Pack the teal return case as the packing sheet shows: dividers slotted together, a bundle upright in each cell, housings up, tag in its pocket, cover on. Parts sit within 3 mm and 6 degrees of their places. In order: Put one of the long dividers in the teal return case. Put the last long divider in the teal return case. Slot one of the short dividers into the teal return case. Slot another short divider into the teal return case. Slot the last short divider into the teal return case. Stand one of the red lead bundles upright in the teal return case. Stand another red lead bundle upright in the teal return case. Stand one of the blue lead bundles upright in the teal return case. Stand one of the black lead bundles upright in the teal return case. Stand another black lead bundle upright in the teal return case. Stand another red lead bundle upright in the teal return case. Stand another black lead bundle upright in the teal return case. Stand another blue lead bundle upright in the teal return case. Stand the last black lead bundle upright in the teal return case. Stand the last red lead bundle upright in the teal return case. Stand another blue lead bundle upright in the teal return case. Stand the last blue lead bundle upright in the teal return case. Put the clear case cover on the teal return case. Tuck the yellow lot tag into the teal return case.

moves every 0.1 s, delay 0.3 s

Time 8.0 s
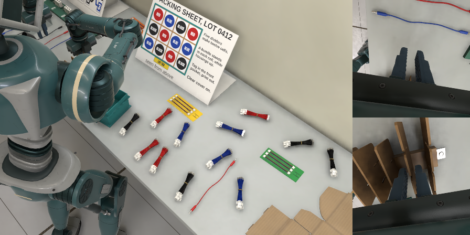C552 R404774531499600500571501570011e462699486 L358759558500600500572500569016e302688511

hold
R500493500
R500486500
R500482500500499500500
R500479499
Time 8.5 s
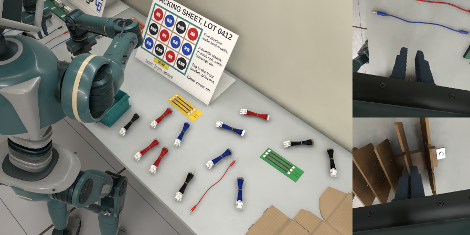C552 R404774531499600500571501570002e462699486 L358759558500600500572500569016e302688511

R503470495499498500500
R507462490499497500500 L503500499
R511463482500496500500 L517500494
R516470473500496500500 L533500490
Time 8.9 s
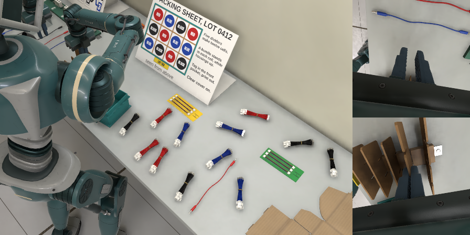C552 R404767531499600500570501571002e463695486 L358759558500600500572500569016e302688511

R521479466500496500500 L544500487
R525486461499496500500 L548500484
R527494458499496499500 L549500484e533500511
R527499456499496499500 L549500485500499500500e536499510
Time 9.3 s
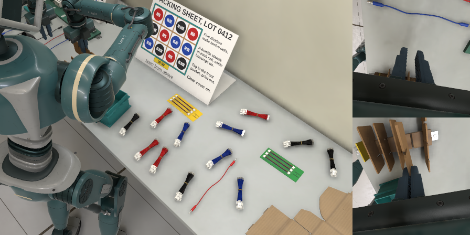C552 R409751523499600500566500575002e474686484 L366759556500600500572500569016e306689513

R527504456499496500500 L549500485e537500508
R527507457499496500500 L549500484e539502506
R525509459499496500500 L545500486500500499500e537502504
R521509465499497500500 L539500488
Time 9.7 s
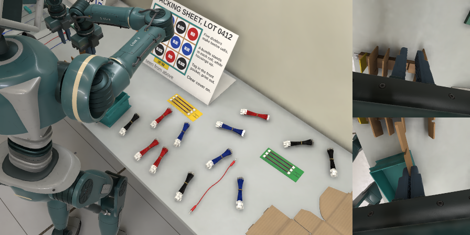C552 R420747505500600501561500579002e490683476 L388759549499600500572500570016e321689518

R512506480 L522500493
R504502494 L507500498
hold
hold
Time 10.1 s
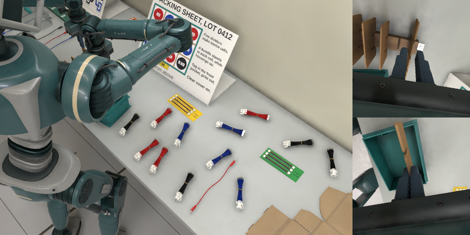C552 R432751488500600500557500582002e503684465 L407759543500600500572500570016e337690520

R498508496500499500500
R497515492
R498514494500499500500
R499510498
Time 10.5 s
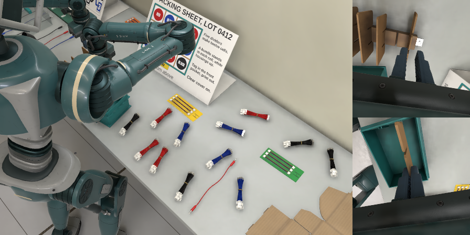C552 R433751487500600500557500582002e504685464 L409759543500600500571500570016e338690520

R500508500
R500508500
R501508499
hold
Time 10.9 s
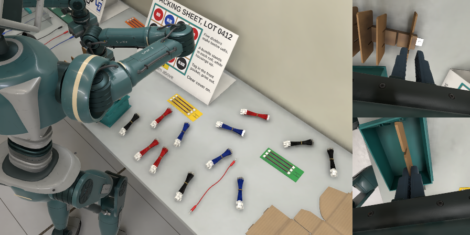C552 R432756484500600500556500583002e504688465 L409759542500600500572500570016e338690520

hold
hold
R501500499
R501497499
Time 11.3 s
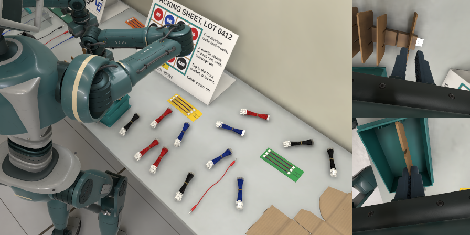C552 R431757485501600499556500583002e503688465 L409759543500600500572500570016e338690520

R501496500
hold
hold
hold
